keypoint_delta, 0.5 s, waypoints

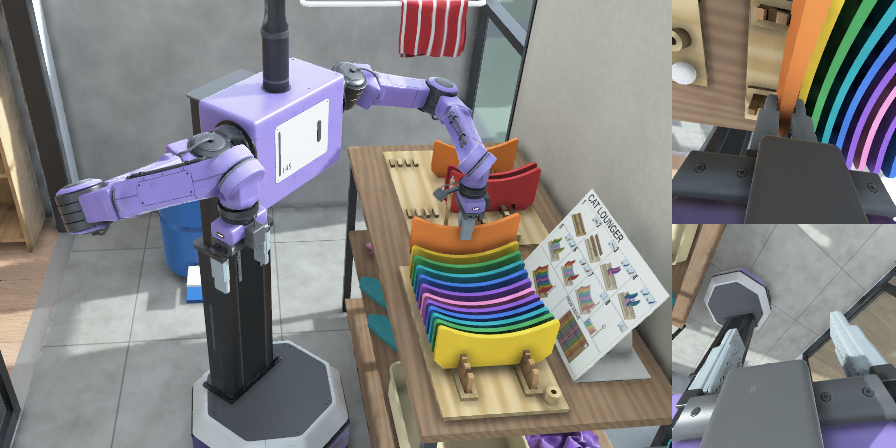R -142 825 986, 0 100 0, -59 0 -81, 94. L 370 1066 1450, 0 100 0, 11 0 -99, 15. Base. Camera 1244, 2 59 81, 100 -4 0

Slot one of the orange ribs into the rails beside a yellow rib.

R500500500 L500527505498500504501501486
